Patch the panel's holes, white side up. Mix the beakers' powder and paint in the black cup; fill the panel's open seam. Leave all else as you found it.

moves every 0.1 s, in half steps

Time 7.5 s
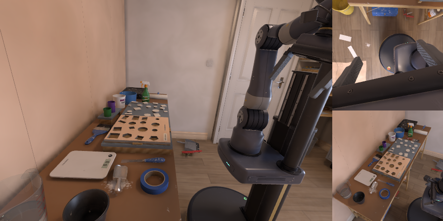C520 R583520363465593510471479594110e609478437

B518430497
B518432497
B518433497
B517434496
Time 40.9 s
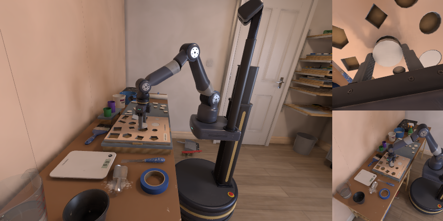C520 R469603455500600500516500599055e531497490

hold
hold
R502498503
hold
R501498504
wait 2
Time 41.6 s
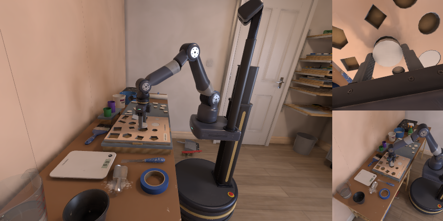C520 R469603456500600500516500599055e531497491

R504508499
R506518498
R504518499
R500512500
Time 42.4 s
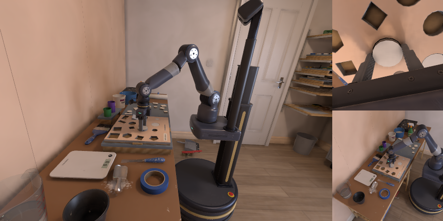C520 R470609455500600500516500599055e529499489

R501502502
hold
hold
R501498502500502500510
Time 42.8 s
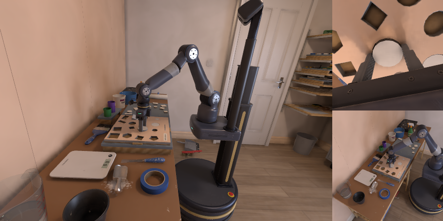C520 R470609455500600500517500599055e529499489

R501498502500502500506
hold
hold
R501496502
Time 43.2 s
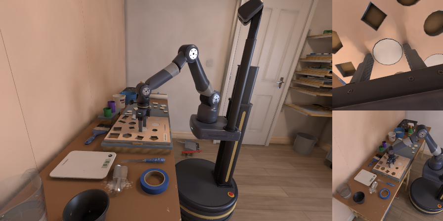C520 R470609455500600500517500598061e529499489

R501486502
R501476504
R504468515
R504468529500500500479
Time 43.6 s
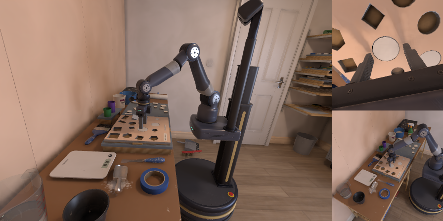C520 R470604457500600500517500599061e530497491

R507474560500502500500
R509486588500504500500
R509492603
R511496609500502500500
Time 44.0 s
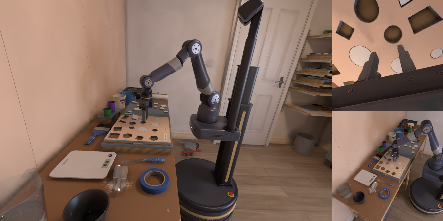C520 R471601476500600500519500598040e534492500

R513498610500504500500
R511500609
R511500609502502499500
R511498609502502499500
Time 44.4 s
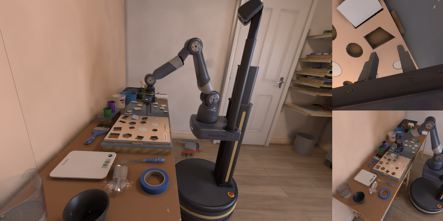C520 R474601500500600499521501598040e538488510

R510498610503504500500
R511500609
R511500609500502500500
R511498609500502500500
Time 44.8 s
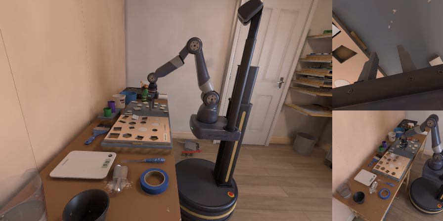C520 R476601524500600499523501597040e540487520

R510498610500504500500
R511500609
R511500609503502500500
R510500610503502500500
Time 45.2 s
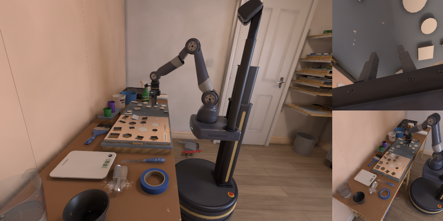C520 R479601548500600499525501597040e541487529

R509504606502504499500
R510510600
R508516577503502500500
R506516548501502502500
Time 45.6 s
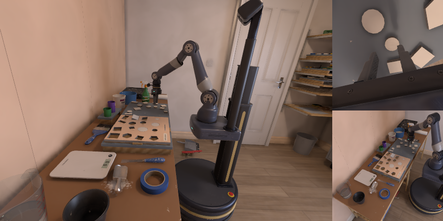C520 R481604568500600500527500596040e539490538

R504510522
hold
hold
R500498500
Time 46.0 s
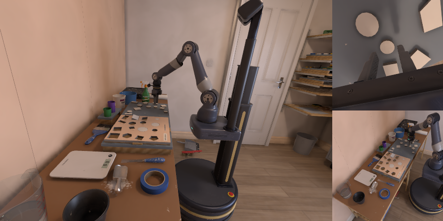C520 R481605569500600500528500596040e538490540

R500502500
R500518500
R500534497
R502534499502498499500
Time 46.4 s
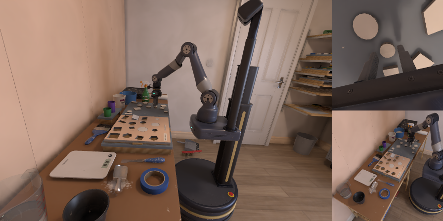C520 R481610569500600500527500596040e536492541

R502524499
R500512500
hold
hold
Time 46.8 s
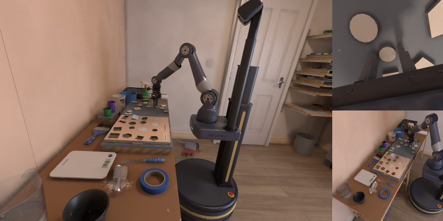C520 R481612569500600500527499596040e534493542

R502498499498500501484
hold
hold
R501500502
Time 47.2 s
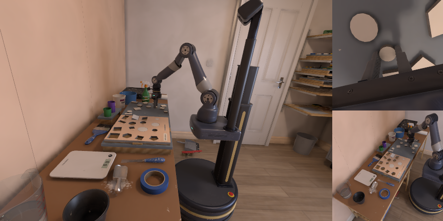C520 R481612569500600500527500596030e534493542

R501496502
R500482500
R501462494
R502446473
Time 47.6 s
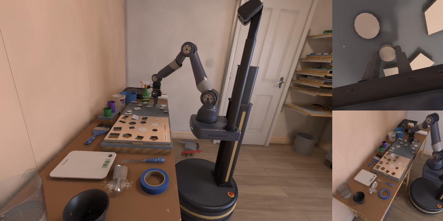C520 R481607568500600500527500596030e536492541

R505440446
R507460420500498500500
R507486402500496500500
R507500395
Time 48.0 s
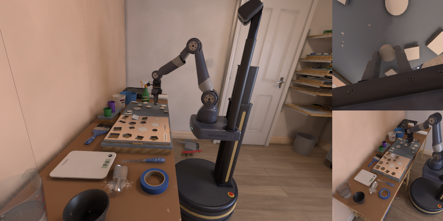C520 R482600550500600501525499597030e543486531

R507500392
R508500394499498498500
R508500394
R508500394498498501500
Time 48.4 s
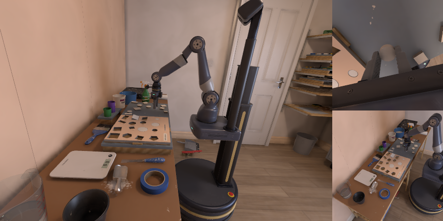C520 R483600526501600501524499597030e545484522

R507500395498496501500
R507498395
R507500395497498500500
R507500395497498500500
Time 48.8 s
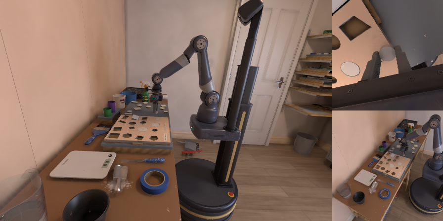C520 R484600503500600501522499598030e546484514

R507500395
R507498392500498500500
R507498395500496500500
R507500395
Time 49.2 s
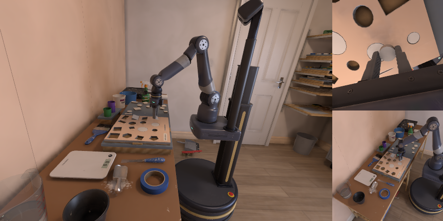C520 R486600479500600501520499598030e545485505

R508502397497498500500
R507508402497498500500
R505512414
R503514438498498501500
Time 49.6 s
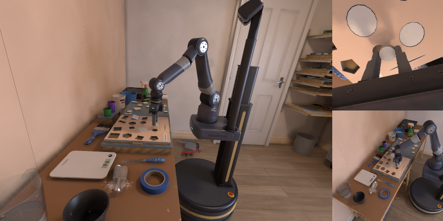C520 R487602458500600501519499598030e542489495

R502512463
R501506484
R500502497
hold
hold
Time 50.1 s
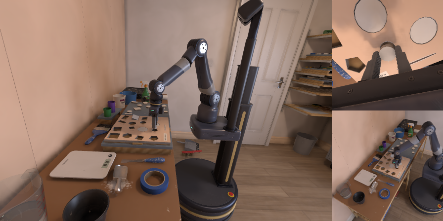C520 R487604455500600500518500598030e541490492

R502508503500498500500
R504518502500496500500
R504516502
R501510502
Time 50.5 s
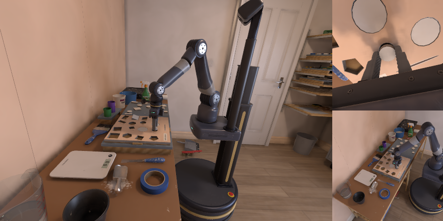C520 R487606455500600500516500599030e540491491

R501508502
R501508502
R501508502
R501508502
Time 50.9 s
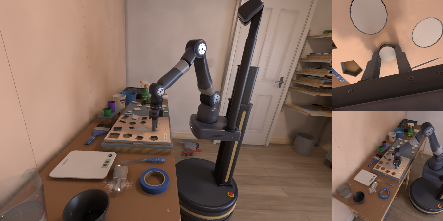C520 R487609455500600500517500599030e539492490

hold
hold
R501500502500500500510
R501500502500500500506
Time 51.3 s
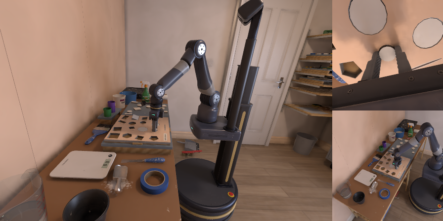C520 R487609455500600500517500599033e539492490

hold
hold
R501498504
R501488504
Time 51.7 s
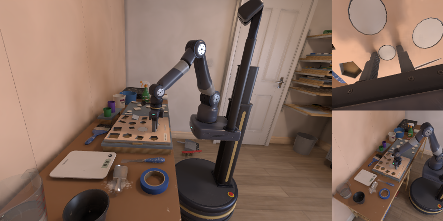C520 R487609455500600500517500599036e539492490

R501476504
R500466513
R499466528500500500507
R497474560
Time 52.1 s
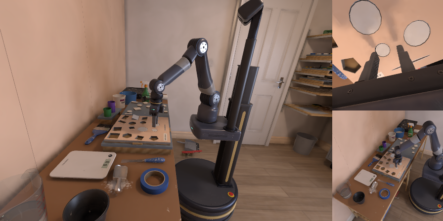C520 R487602459500600500516500599042e542490494

R496486588
R493494605
R493498610
R492498613
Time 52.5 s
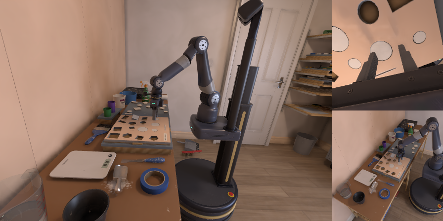C520 R486601482500600500517500599043e544486504

R494498612
R494500612
R494500612
R493498610
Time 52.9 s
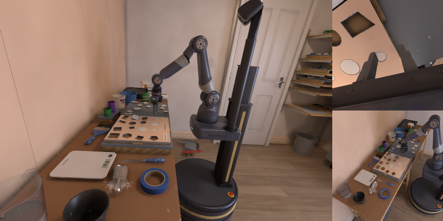C520 R484601507500600500517500599043e546484513

R493498610
R493500610
R493500610
R493500610
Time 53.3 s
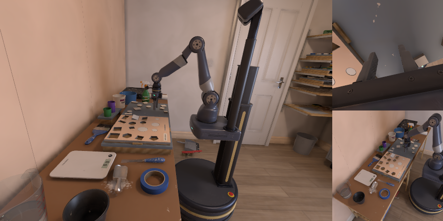C520 R483601531500600499517501599043e545485522

R493500610
R491500612
R493498610
R493498610
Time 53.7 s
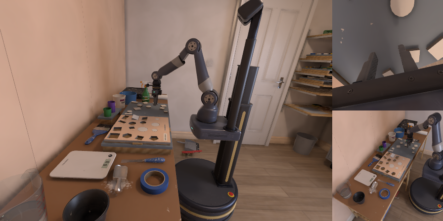C520 R481601555500600499516501599043e542487532

R491498609
R493500610
R491500609
R493504608
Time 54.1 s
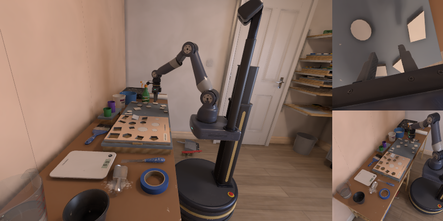C520 R479601579500600499516500599043e538491543

R494510602
R496516578
R497516550
R500510523
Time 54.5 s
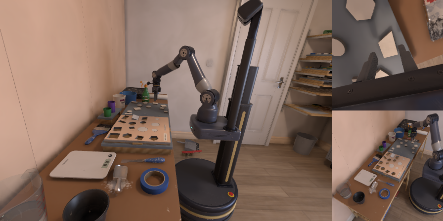C520 R478605595500600500516500599043e534497552

R499502506
hold
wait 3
R500498497
R502500496
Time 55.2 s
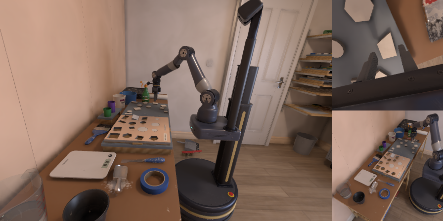C520 R478605595500600500517500599043e534497553

R502500496
hold
hold
R500518500
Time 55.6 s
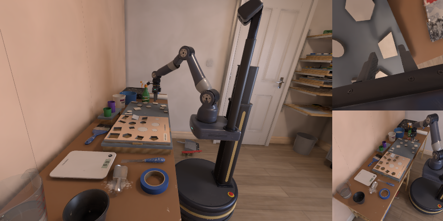C520 R478605594500600500517500599043e534497552

R502536499
R502534499
R503522500
R503512500
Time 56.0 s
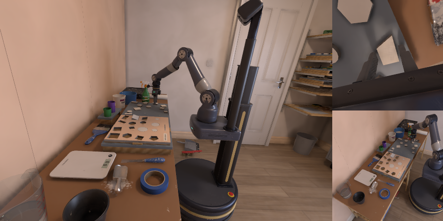C520 R478612594500600500516500599043e532500554

hold
R500500500
R500500500500500500484
hold
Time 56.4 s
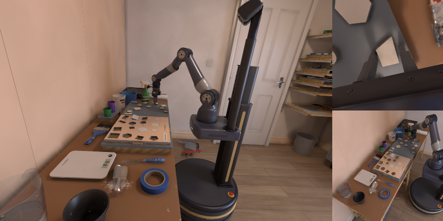C520 R478612594500600500516500599038e531500555

R502498499
hold
R502496499
R502480499500500500493
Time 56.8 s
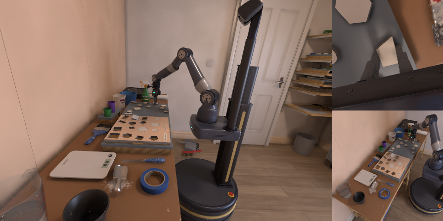C520 R478612594500600500516500599033e531500554

R501462494500502500504
R498444477500514500500
R495438454500526500500
R493458430500532500500
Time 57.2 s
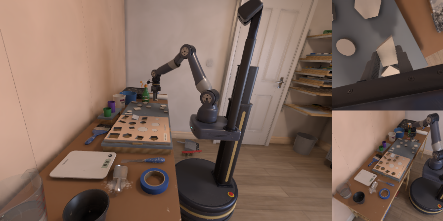C520 R477600587500600500530500595033e535495549

R492486416500534500500
R492498409500536500500
R491498407498536501500
R491498407498536501500
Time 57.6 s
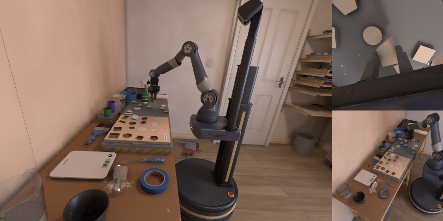C520 R475600567500600501554500584033e537491539

R492500409497534500500
R489500408499534498500
R491500407500536500500
R492498409498536501500
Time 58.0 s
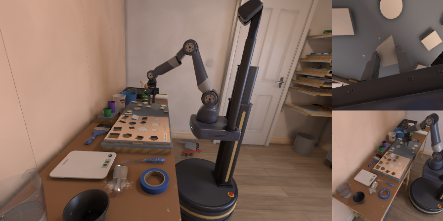C520 R473600547500600501575499566033e537489530

R491498407498536501500
R489500408500536500500
R490500410500536500500
R492498409498536501500
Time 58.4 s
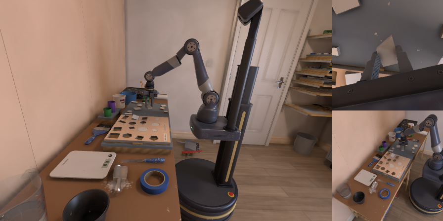C520 R470600526500600501590499543033e537488522

R491498407498536501500
R490500410497536500500
R490502410497536500500
R492508416500534500500
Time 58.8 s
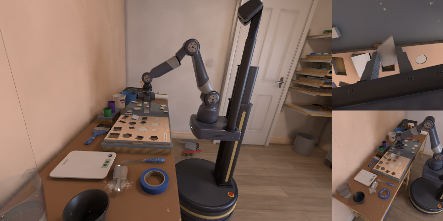C520 R468600506500600500598499518033e535489514

R494514425500530500500
R494514445498522501500
R496510468498514501500
R500504487
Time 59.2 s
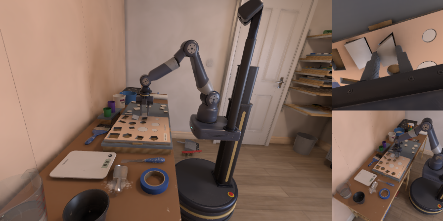C520 R467603495500600500600500503033e532492509

hold
hold
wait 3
R501500504
hold
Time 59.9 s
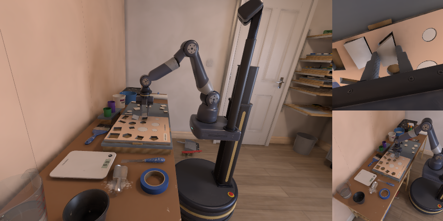C520 R467603496500600500600500503033e532492509

hold
hold
R503508498
R505518496
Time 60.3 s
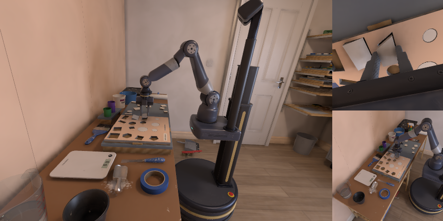C520 R467605495500600500600500503033e532492509

R503518498
R502512499
R501508502
R501508502
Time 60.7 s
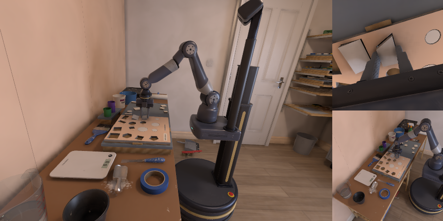C520 R467608495500600500600500503033e530493508

R501508502
R503508500
hold
hold
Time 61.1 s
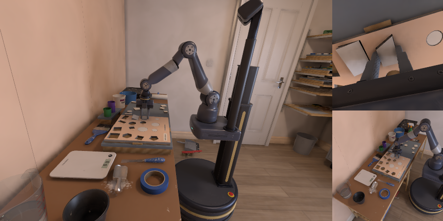C520 R467609495500600500600500503033e529494508

hold
R501498502500500500510
R501498502500500500506
hold
hold
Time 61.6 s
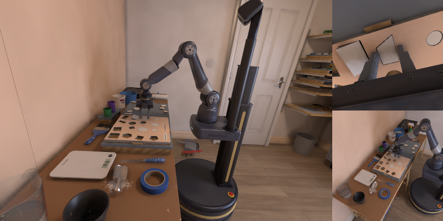C520 R467609495500600500600500503039e529494508

R500492500
R500482500
R502474506500498500500
R502472513500492500500
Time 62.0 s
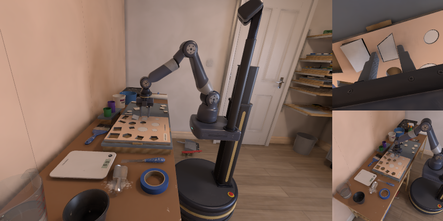C520 R467605496500600500600500505039e531492508

R501472532500482500513
R499478556500472500500
R499486576500466500500
R501494584500464500500
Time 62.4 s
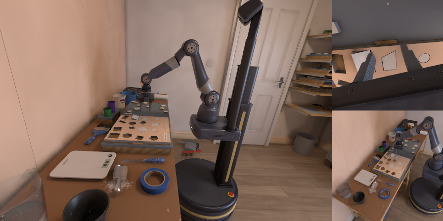C520 R467601509500600500596500526052e533490513

R501498589500464500500
R499500588500464500500
R499500588500462500500
R499500586501464502500
